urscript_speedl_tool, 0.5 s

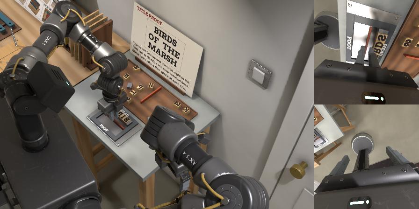R 54 1088 613, 0 100 0, 51 0 -86, 110. L -153 1451 1072, 0 100 0, 72 0 69, 13. Camera 2347, 1 79 62, 100 -1 0

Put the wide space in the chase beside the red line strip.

speedl(in_tool([0.000, 0.000, 0.000, 0.00, 0.00, 0.00]), a=5) # right
rq_move(0) # right
speedl(in_tool([0.101, 0.175, -0.028, -0.01, 0.00, 0.98]), a=5) # left
rq_move(193) # left
